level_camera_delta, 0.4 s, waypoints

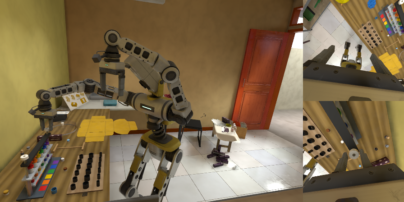R -603 479 941, 0 100 -1, -100 0 2, 37. L -159 161 704, 0 100 0, -76 0 65, 110. Base. Camera 693, 2 27 96, 100 -7 0

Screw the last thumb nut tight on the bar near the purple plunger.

R500499499501402500500 L500500500 B500500500
